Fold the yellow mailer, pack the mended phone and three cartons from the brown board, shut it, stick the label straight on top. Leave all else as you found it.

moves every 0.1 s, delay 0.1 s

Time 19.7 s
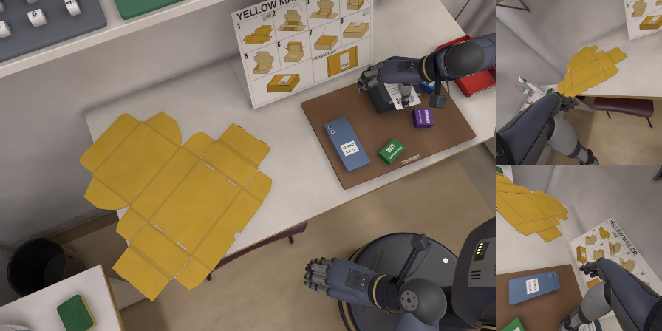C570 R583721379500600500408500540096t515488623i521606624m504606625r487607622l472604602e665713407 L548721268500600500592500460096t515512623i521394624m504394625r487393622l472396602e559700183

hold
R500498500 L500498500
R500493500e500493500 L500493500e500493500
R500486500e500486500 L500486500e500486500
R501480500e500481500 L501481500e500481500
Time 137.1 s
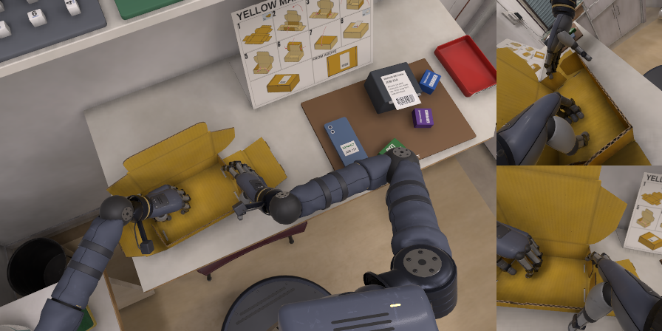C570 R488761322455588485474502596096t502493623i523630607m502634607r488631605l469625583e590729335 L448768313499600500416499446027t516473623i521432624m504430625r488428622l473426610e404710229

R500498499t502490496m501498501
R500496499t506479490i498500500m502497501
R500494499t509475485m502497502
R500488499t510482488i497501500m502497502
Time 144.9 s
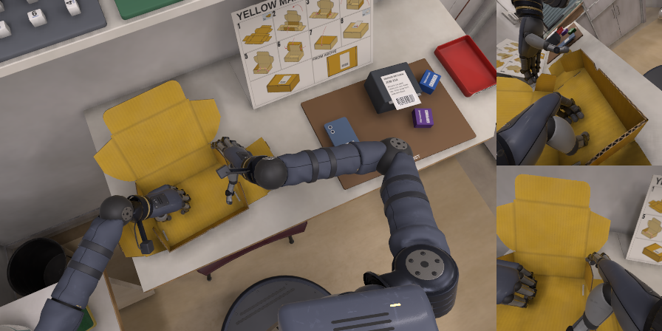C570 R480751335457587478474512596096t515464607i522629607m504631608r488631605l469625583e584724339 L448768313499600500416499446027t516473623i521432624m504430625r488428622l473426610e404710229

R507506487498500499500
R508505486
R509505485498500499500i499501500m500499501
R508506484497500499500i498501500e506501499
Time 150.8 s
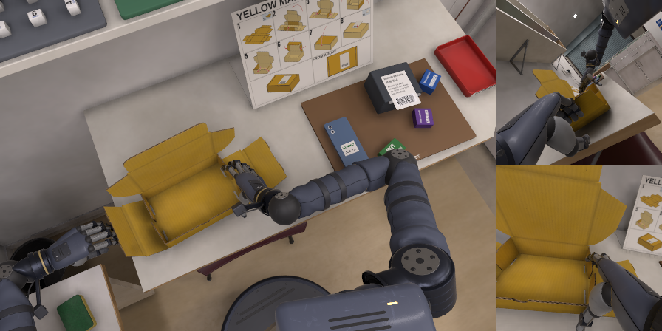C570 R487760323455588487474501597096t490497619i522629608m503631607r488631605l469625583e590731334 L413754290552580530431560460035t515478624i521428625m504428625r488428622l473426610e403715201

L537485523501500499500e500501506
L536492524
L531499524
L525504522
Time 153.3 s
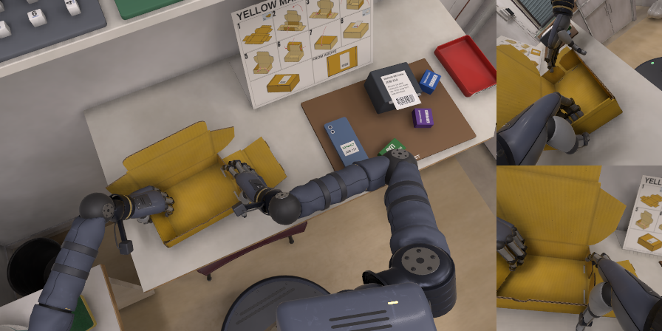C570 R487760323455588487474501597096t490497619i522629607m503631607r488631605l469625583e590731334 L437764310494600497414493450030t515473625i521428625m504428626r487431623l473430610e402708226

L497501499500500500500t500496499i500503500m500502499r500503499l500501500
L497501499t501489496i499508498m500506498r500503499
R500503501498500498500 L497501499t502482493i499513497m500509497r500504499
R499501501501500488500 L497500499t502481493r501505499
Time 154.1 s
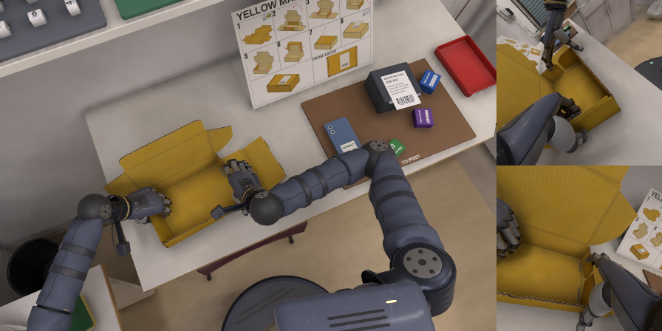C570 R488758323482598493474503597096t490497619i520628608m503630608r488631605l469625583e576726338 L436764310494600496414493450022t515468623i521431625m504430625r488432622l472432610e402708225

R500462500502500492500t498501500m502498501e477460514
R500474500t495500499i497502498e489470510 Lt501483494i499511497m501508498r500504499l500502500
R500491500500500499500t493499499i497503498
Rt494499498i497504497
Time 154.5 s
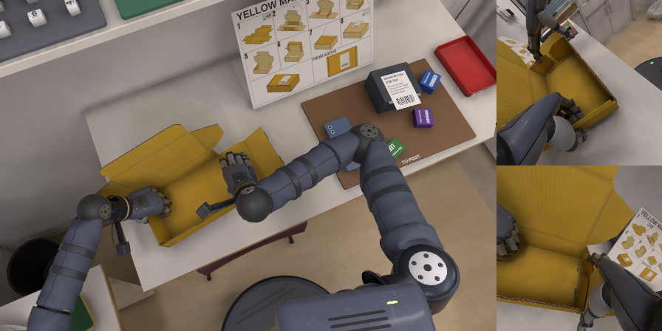C570 R488746323493600495474503597096t486497618i521627609m503631608r488631605l469625583e566713342 L436764310494600497414493450018t515466623i521433625m504432625r488434621l472433610e402708225

hold
hold
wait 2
R501499499e500496501
R502499498501500500500e500493502 L500500499
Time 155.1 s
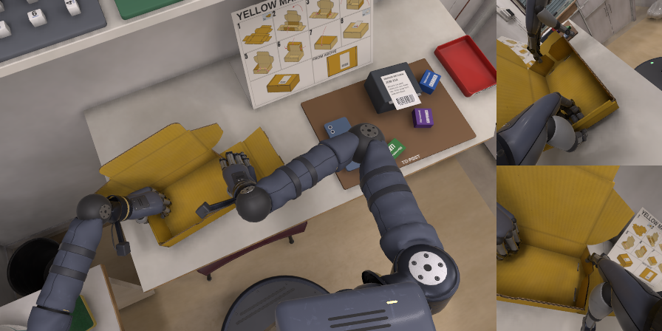C570 R488746323494600495474503597096t481496617i521627609m503631608r488631605l469625583e566713342 L436764310494600497414493450018t515466623i521434625m504432625r488434621l472434610e402708225

Rm502497501e500494502
hold
Ri498504497m502497502
hold
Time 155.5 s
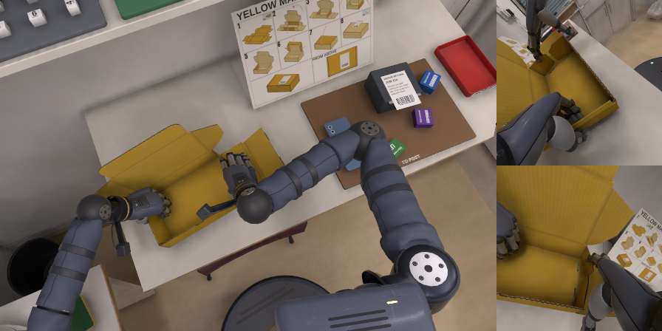C570 R488746323494600496474502596096t481496617i521628609m503631608r488631605l469625583e566711343 L436764309494600497414493450018t515466623i521434624m504432625r488434621l472434610e402708225

hold
Rm502496502
R501499499
R502498498 L501499499
hold
R501498500
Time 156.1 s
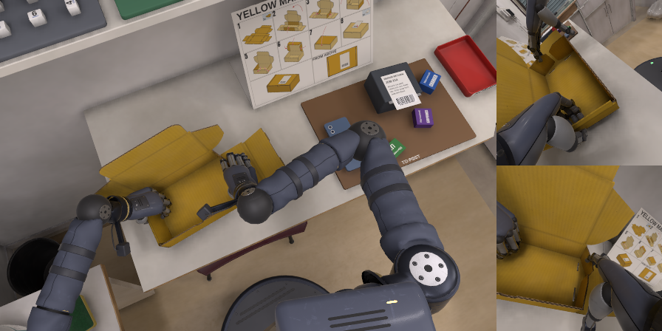C570 R489746323494600496474503596096t481496617i521628609m503631608r488631605l469625583e566711343 L436764309494600497414493450017t515466623i521434624m504433625r488434621l472434610e402708225

hold
hold
Ri497502498m502497501
Rt502499501i497500501m502496502
Rt511497504i498495506m502493506r500497503l500499501
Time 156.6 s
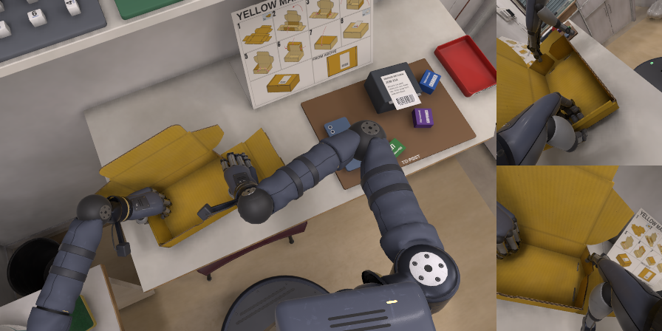C570 R489746323494600496474503596096t481496617i521627609m503631608r488631605l469625583e566710343 L436764309494600497414493450017t515466623i521434624m504433625r488434621l472434610e402708225

Rt521494505i499486511m502488510r500491508l501495506
Rt524493505i500482512m501485512r500487511l501490511
Rt523494503i501488508m501484511r500485511l502482516 Lt503483495i500509498m500507498l500501500
R500500499i501491505m500488507l501487512
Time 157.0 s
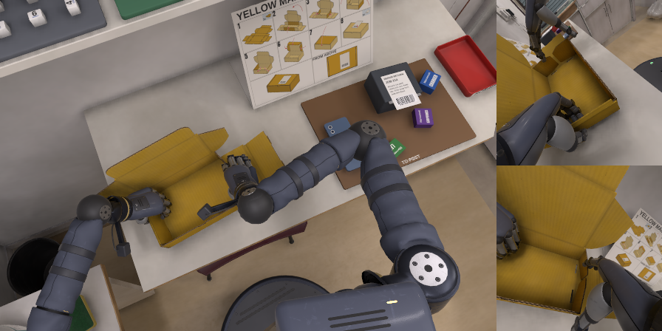C570 R489746323494600496474502597096t501491622i520615620m504620618r488623612l470620589e566710343 L436764309494600497414493450016t515465623i520434624m505434625r488435621l472434610e402708225

Rm500492504r500491505 Lt502486495i500510497m500506498r500502500
Rr500493504 Lt501485495i500512497m500507498l500502500
R499500499t500504501i500497501m500496500r500491503l501495503
R487498489501494500500t500512501i500489501m500488500r500485501l501489506e486487501 Lr500503500
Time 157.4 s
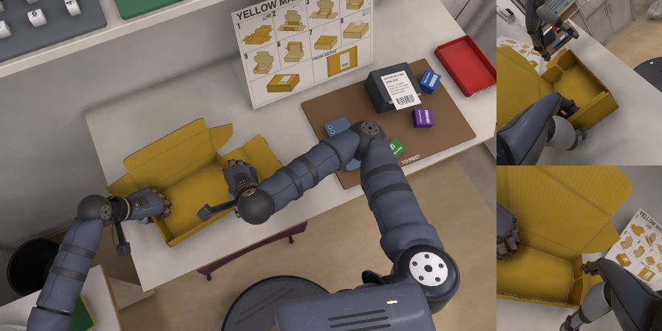C570 R489745322494600496474502597096t515488623i521606624m504607625r488610620l471607600e566710343 L436764309494600497414493450014t516463623i521434625m504434625r488436621l472435610e402708225

R471495476502487499500t500516501i500484501m500488500e469470501
R462494469503484499500t500514500i500487500m500488500r500489500e459471496 Lt501483494m500507498l500501500
R460494467503483499500t500510500i500490500m500488500r500488500l501495503e459483491
R462494467503483500500t500505500m500494500r500495500l501490503 Li500512496r500503499
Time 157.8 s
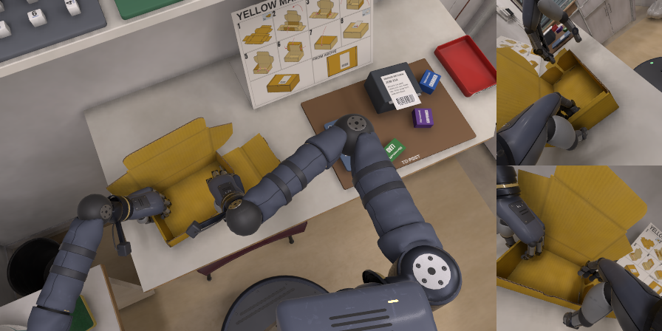C570 R479744314495600498459500591074t515503624i521591625m504594625r488595621l472597606e554702343 L436764309494600497414493450013t516464623i521435625m504435625r487437622l472437610e402708225

R463493468503484500500t500503500i500496500m500495500r500495500l500492503
R462494469503483500500t500503500i500499500m500499500r500498500l500495501
R462495469503483500500t500509500i500496500m500497500r500497500e468493483
R470504475502487500500t500502500i500499500m500499500e475496485
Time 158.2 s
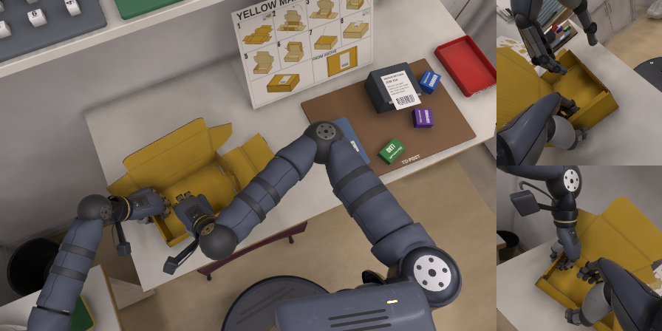C570 R462741300496600502437496578062t515509624i521585625m504587625r488587622l473586610e537699336 L436764309494600497414493450013t516464623i522436625m504436625r487437621l472437610e402708225

R482516484501492500500t500498500m500498500l499502499e486511489
R492515493501496501500i500502500e495516494
R498507498i500501500l499504499
hold
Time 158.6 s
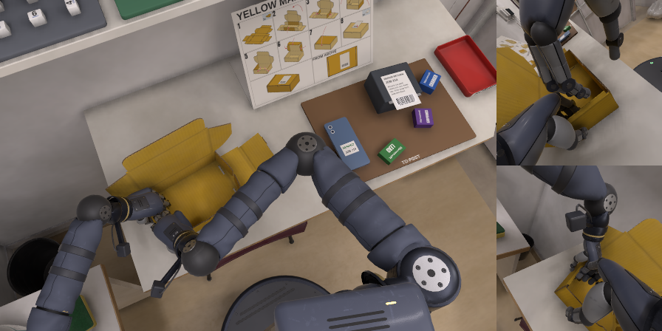C570 R452746292497600504427495568059t515510624i521584625m504585625r488585622l473583611e530701331 L436764309494600497414493450013t516464623i522436625m504436625r487437621l472437610e402708225

hold
R499506501
R498513502499500500500
R499514502
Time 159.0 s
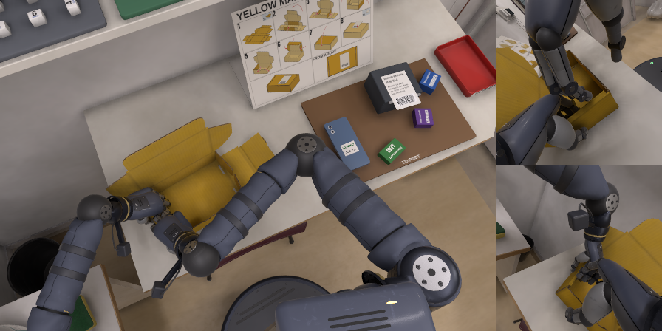C570 R452747292496600504427494568060t515509624i521584625m504584625r488585622l473586610e530702330 L436764309494600497414493450013t516463623i522436625m504436625r487437621l472437610e402708225

R501511501
R502512500 Lt500483494m500507497l500501500
R502515500
R503518501 L500500500
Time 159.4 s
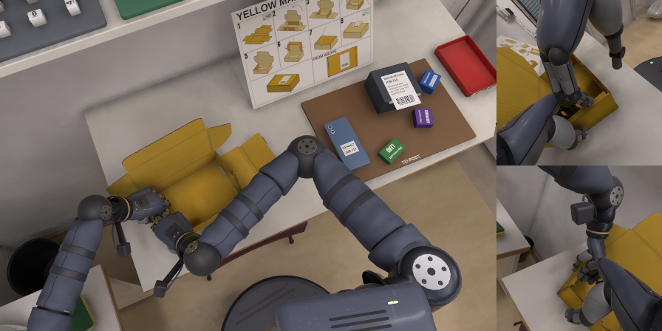C570 R452750292494600504427493568060t515509624i521584625m504584625r488585622l473586610e531704330 L436764309494600497414493450011t515463623i522437625m504437625r487438621l472438610e402708225

R503520501 L500501501t502482493m500505498
R502522502 L500501502r500501500l500501500
R502522502i502499502 L501502503t504483493m500502500
R502521502
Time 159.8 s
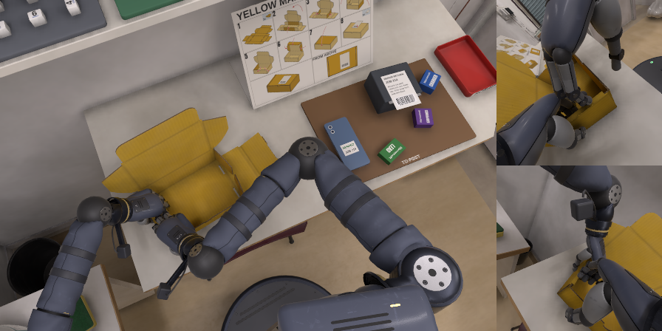C570 R452751292491599506427489568060t515509624i519585624m504584625r488585622l473586610e531706331 L436764308493600497414493450005t513461623i521441623m504441623r487440621l472439610e402708224

Ri503499502 Lr500501500
hold
Ri503498502
Ri503498502 Lr500501500
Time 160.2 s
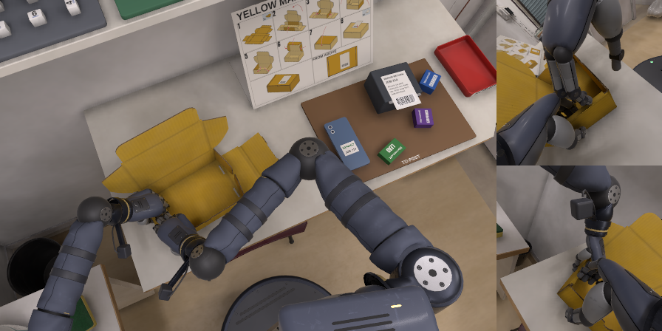C570 R452751292490599507427488568061t515509624i520585625m504584625r488585622l473586610e532706331 L436764308493600497414493450005t514461623i521441623m504441624r487441621l472439610e402708224

Lt504483494m500503499
R501519502t500505500i502495501m500496500r500496500l500501499 Lt503487496i499505499m500502499
R500510502t500512500i501488500m500488500r500488500l500493499 Lt501496499i500501500m500501500
R500498502496500493500t500512500i500489500m500488500r500488500e497492500 Lt500501500i500499500m500499500r500499500l500499500
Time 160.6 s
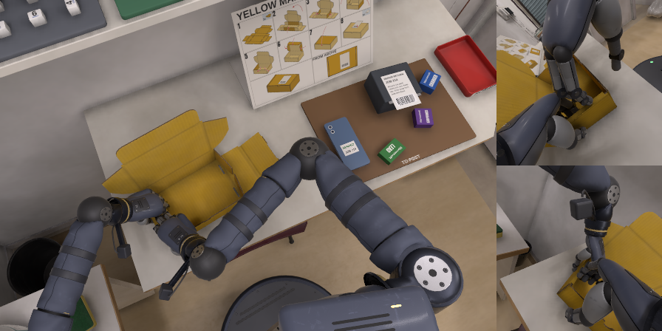C570 R452751292490599507428488568059t515510624i521585626m504584625r488584622l473586610e532706331 L436764308493600497414493450005t514462623i521441623m504441624r487442621l472439610e402708225

R500482501t500504500i500489500m500495500r500495500 Lt500502500i500497500m500497500r500497500l500497500
R502467501498498497500t500503500i500494500m500497500r500497500 Lt499503500i500496500m500496500r500495500l500496500
R508470504499488500500t500501500i500498500l500495500 Lt500503499i500496500m500495500r500495500l500495500
R514483509500478502500t501512498i500493499m500495499 Lt500515500i500486501m500487501r500489501l500489500
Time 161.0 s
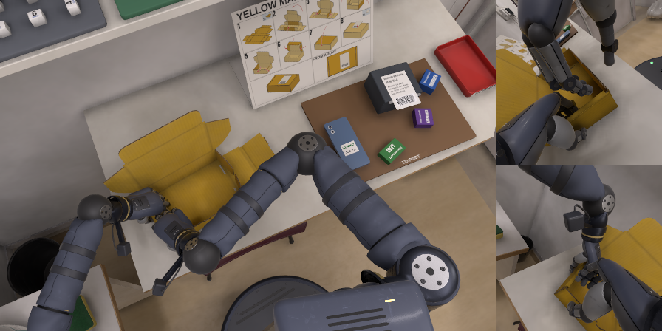C570 R452744293495600504426494568039t515519624i521574626m504574625r488574622l473579609e531701332 L436765309494600496414493450011t514465624i521439624m504439624r487439621l472437610e402708225

R516490513500473503500t500502500i500497500m500499500l500496500 Lt501523501i500477502m500484501r500482501l501481500
R516491514500472503500t501512497i500492498m500497499e547494522 Lt501529501i500472501m500479501r500476501l498475498
R516492513500472503500t499496501i500502500m500501500e548493519 Lt501525501i500479501m500477501r500481501l500481497
R516492512500472504500i500502500 Li500488500r500484500l501489498
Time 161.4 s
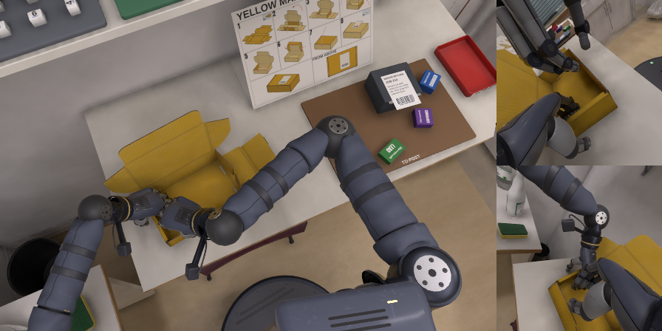C570 R458738298490600502407490536028t515526624i521569625m504570625r488572622l473574609e548698341 L436765309494600497414493450053t515486624i521416626m504421625r487420622l472417610e402708225

R516491512500472504500 Li500496500
R516491513500472503500 Lr500494499
R516492515500472503500 L501497501l500497499
R518492516499472504500 L501491501
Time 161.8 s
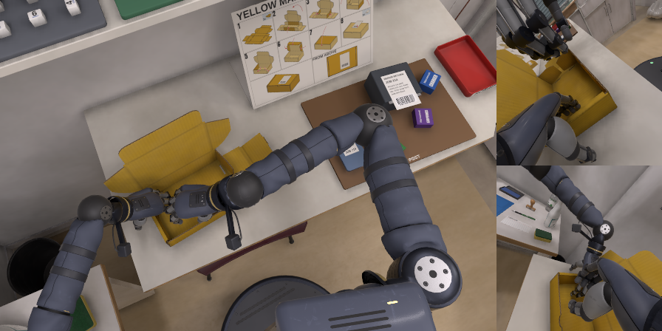C570 R465734303486599497401485494033t515523624i521571625m504571625r488572622l473574609e566695346 L436765309494600497414493450083t515502625i521404626m504405626r487404622l473406607e402708225

R523492521499473505500 L502481501
R529493526499474505500 L503472501
R535496532498482505500 L505464502
R541500538497491505500 L508463505
